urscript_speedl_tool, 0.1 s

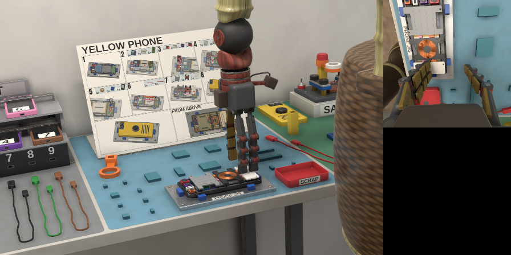R 71 538 1308, 0 100 -3, -32 3 95, 78. Base. Camera 1386, -2 33 94, 100 7 0

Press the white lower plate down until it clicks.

speedl(in_tool([0.000, 0.000, 0.000, 0.00, 0.00, 0.00]), a=5)
rq_move(107)
set_base([0.000, 0.000, 0.00])
